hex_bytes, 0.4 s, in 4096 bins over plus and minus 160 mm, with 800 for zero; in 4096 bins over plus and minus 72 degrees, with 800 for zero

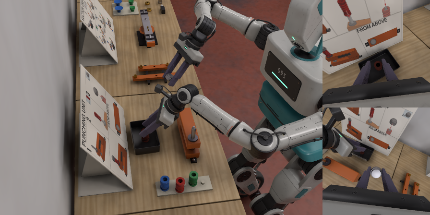R 46 964 1173, -51 84 -21, -46 -6 88, 39. L -48 1074 1003, -59 80 10, 16 0 99, 43. Base. Camera 1146, 1 69 72, 100 -1 0

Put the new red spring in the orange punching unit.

800800800800800800C6C6FC4D753D8727E576A932800800800
